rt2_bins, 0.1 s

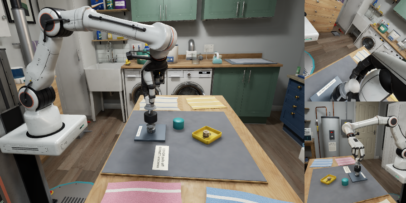R 584 36 1056, 0 1 -100, -35 94 1, 33, tips 21 36 176, 34 91 178, 9 91 178, -14 61 80, -31 60 72. Camera 698 -741 1331, -12 93 -35, 99 12 -3

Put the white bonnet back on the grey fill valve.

0 128 128 126 128 128 128 220 128 128 128 128 128 128 128 128 128 128 128 128 128 128 128
